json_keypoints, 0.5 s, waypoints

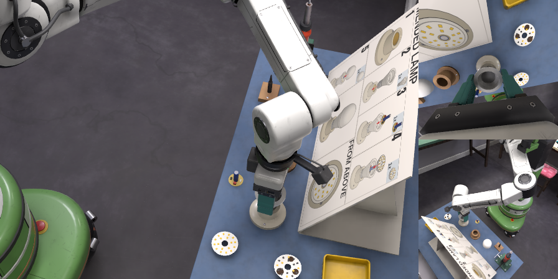R 732 88 77, 0 0 -100, 0 -100 0, 57. Camera 823 -537 1126, -19 55 -82, 95 32 0
{"arm": {"points": [731.2, 87.4, 196.9, 731.7, 126.1, 76.9, 731.5, 49.1, 76.8]}}

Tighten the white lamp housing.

{"arm": {"points": [731.0, 87.4, 198.8, 745.9, 120.3, 78.8, 717.0, 54.2, 78.8]}}
